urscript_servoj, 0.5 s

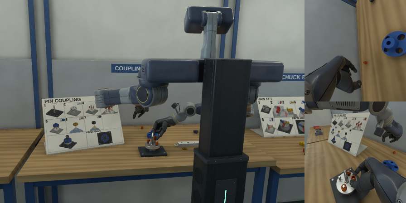R joints 32 63 -101 103 57 -35 55, 384 106 81, -32 51 -80, 82 56 3, 5, tips 15 32 124, 16 59 125, 7 45 63, -10 43 56, -22 42 51. L joints 32 78 -90 68 58 -40 -21, 700 150 111, 47 32 -82, -55 83 0, 15, tips 15 -26 125, 16 -68 125, 6 -44 74, -10 -40 66, -22 -39 59. Torso joints 604. Base. Camera -901 463 548, 95 -24 -20, -24 -97 3
servoj([0.5532, 1.1046, -1.7597, 1.8033, 0.9987, -0.6042, 0.9626]) # right
rq_move(242) # right
set_thumb([0.015, 0.032, 0.124]) # right
set_index([0.016, 0.059, 0.125]) # right
set_middle([0.007, 0.045, 0.063]) # right
set_ring([-0.010, 0.043, 0.056]) # right
set_little([-0.022, 0.042, 0.051]) # right
servoj([0.5516, 1.3594, -1.5673, 1.1865, 1.0139, -0.6996, -0.3725]) # left
rq_move(215) # left
set_thumb([0.015, -0.026, 0.125]) # left
set_index([0.016, -0.068, 0.125]) # left
set_middle([0.006, -0.044, 0.074]) # left
set_ring([-0.010, -0.040, 0.066]) # left
set_little([-0.022, -0.039, 0.059]) # left
set_torso([0.604])
set_base([0.000, 0.000, 0.0000])

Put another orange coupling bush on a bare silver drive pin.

servoj([0.5588, 1.0745, -1.7847, 1.7774, 0.9826, -0.5777, 0.9402]) # right
rq_move(233) # right
set_thumb([0.015, 0.030, 0.125]) # right
set_index([0.015, 0.062, 0.126]) # right
set_ring([-0.010, 0.044, 0.055]) # right
set_little([-0.021, 0.041, 0.051]) # right
servoj([0.3370, 1.3039, -1.5227, 0.8516, 1.1351, -0.5729, -0.5782]) # left
rq_move(214) # left
set_little([-0.021, -0.039, 0.059]) # left
set_base([0.000, 0.000, -0.0001])
